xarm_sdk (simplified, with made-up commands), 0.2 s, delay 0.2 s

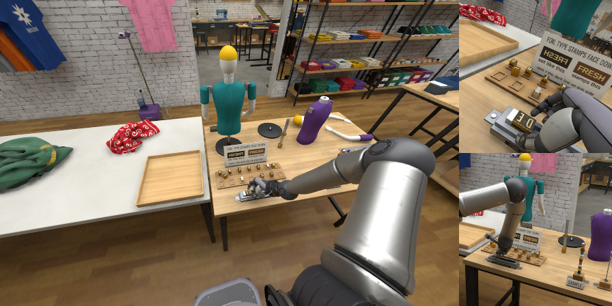R 450 -211 39, 4 48 -87, 100 -9 0, 19, tips 13 18 104, 12 62 105, 6 38 59, -9 34 54. Camera 128 -24 663, 67 -19 -72, -27 -96 0
arm.set_servo_cartesian([449.6, -210.9, 38.7, -179.8, -29.1, 84.7])
arm.set_gripper_position(204)
arm.move_thumb(12.7, 17.7, 104.5)
arm.move_index(12.4, 61.8, 105.4)
arm.move_middle(5.6, 37.6, 58.7)
arm.move_ring(-8.5, 33.7, 53.6)

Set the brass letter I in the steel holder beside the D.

arm.set_servo_cartesian([462.6, -236.6, 75.2, -180.0, -30.6, 85.3])
arm.set_gripper_position(186)
arm.move_thumb(12.8, 17.7, 104.5)
arm.move_index(12.2, 61.3, 105.7)
arm.move_middle(5.6, 36.6, 62.7)
arm.move_ring(-8.6, 33.9, 55.3)
